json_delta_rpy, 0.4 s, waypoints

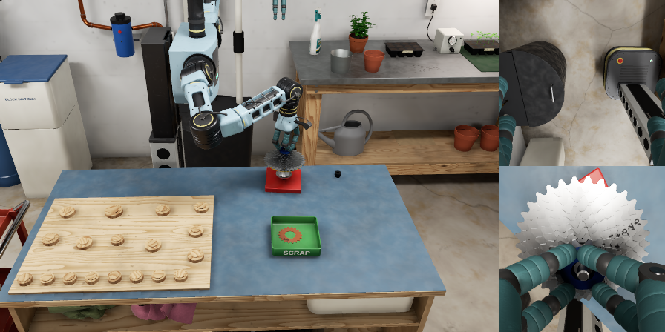R 387 -358 160, -1 0 -100, -56 -83 0, 0, tips 19 -12 129, 19 4 127, -19 16 130, -19 -13 129. L 383 422 397, 0 0 -100, 0 -100 0, 112, tips 19 66 131, 19 -66 131, -19 -66 131, -19 66 131. Base. Camera 278 -1733 1031, -1 82 -57, 100 1 0

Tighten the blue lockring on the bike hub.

{"right": {"position": {"x": -0.9, "y": 1.2, "z": -3.7}, "rotation": {"roll": -0.1, "pitch": -0.4, "yaw": -10.7}, "grip": 0.01, "thumb": {"thumb_x": 0.0, "thumb_y": 11.4, "thumb_z": -5.3}, "index": {"index_x": 0.0, "index_y": -11.4, "index_z": -5.5}, "middle": {"middle_x": 0.0, "middle_y": -22.7, "middle_z": -9.7}, "ring": {"ring_x": 0.0, "ring_y": 19.6, "ring_z": -9.5}}, "left": {"position": {"x": -0.3, "y": 1.0, "z": -0.2}, "rotation": {"roll": 0.0, "pitch": -0.1, "yaw": 0.0}}, "base": {"forward": -0.4, "left": 0.1, "turn_left": 0.0}}
